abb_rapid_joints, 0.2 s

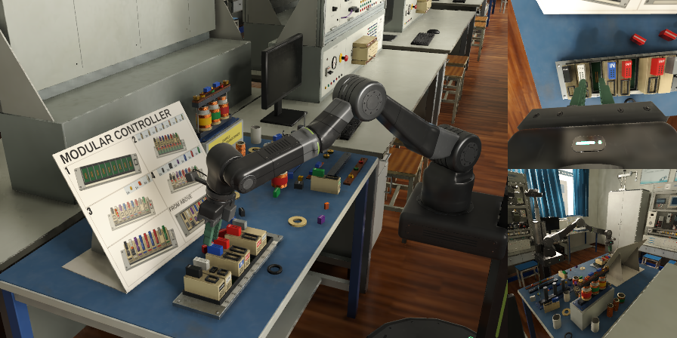R joints -57 67 36 -11 70 59, 552 574 146, 22 1 -98, 3 -100 0, 23. Torso joints 488. Base. Camera -96 1613 886, 41 -81 -41, -89 -45 -1
MoveAbsJ [-57.2,66.7,36.5,-11.1,69.5,58.9], vmax, fine, tool0;
g_MoveTo 23.4;
Set_torso [488.5];
Set_base [0.0,0.0,0.0];

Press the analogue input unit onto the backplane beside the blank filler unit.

MoveAbsJ [-54.6,59.6,50.9,-10.4,62.6,56.7], vmax, fine, tool0;
